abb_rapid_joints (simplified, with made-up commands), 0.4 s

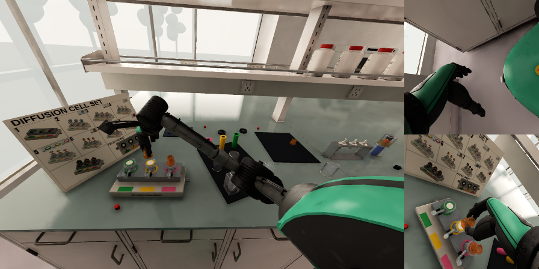R joints 55 25 -39 107 28 -99 41, 547 -94 1011, 1 1 -100, 100 4 1, 19, tips 15 30 124, 24 64 125, 6 64 125, -10 42 56, -22 42 51. L joints -25 9 0 59 3 0 -4, 131 312 419, -13 16 -98, -99 7 14, 96, tips 15 12 123, 21 -106 124, 4 -106 125, -13 -107 122, -28 -104 102. Torso joints 269. Base. Head -32 28. Camera 122 -48 1344, 70 -47 -54, -53 -85 5
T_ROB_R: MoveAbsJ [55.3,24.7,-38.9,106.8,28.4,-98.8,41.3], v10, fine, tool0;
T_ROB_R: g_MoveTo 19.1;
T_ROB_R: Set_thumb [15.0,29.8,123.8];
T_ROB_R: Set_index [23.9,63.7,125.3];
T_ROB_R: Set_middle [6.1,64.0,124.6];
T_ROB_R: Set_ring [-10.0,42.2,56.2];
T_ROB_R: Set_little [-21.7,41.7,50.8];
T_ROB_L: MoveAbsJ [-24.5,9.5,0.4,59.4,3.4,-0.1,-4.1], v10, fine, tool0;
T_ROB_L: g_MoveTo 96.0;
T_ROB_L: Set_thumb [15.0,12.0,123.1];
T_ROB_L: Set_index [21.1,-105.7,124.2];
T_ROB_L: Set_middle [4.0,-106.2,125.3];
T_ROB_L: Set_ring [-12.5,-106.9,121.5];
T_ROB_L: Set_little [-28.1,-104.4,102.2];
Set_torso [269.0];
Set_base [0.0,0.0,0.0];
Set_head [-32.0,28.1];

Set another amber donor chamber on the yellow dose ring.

T_ROB_R: MoveAbsJ [54.6,24.9,-38.6,106.6,28.6,-98.2,41.2], v10, fine, tool0;
T_ROB_R: g_MoveTo 4.1;
T_ROB_R: Set_thumb [16.0,38.9,121.3];
T_ROB_R: Set_index [22.8,58.2,124.0];
T_ROB_R: Set_middle [6.0,60.7,123.5];
T_ROB_R: Set_ring [-10.4,41.7,56.7];
T_ROB_R: Set_little [-21.3,41.7,50.7];
